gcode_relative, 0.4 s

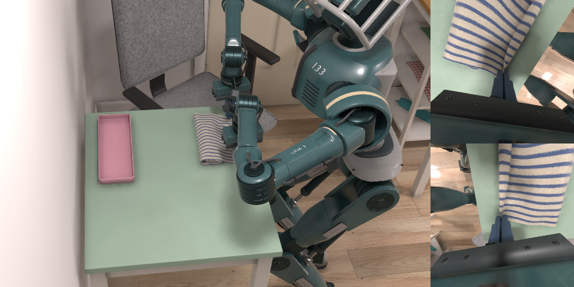R 321 -129 19, -2 7 -100, 96 27 0, 2. L 309 71 20, 2 -6 -100, -96 -27 0, 2. Base. Camera 533 1356 1290, -8 -72 -68, -100 6 6

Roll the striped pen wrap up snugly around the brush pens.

T1 G91 G1 X0.0 Y0.1 Z0.0 A-0.5 B0.0 C0.0 S27.6
T2 G91 G1 X0.0 Y0.0 Z0.0 A-0.1 B-0.1 C-0.1 S27.8
